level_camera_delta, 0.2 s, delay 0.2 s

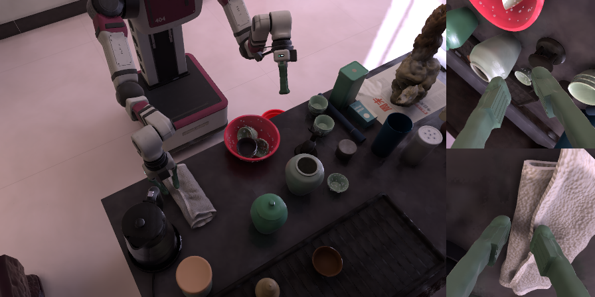R -165 979 491, 20 96 -17, 86 -9 50, 22. L 201 835 769, 9 68 -72, 26 69 68, 24. Camera 1021, 0 84 54, 100 0 0

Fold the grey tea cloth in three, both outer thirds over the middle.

R483468523493500507500 L500500500500500500500
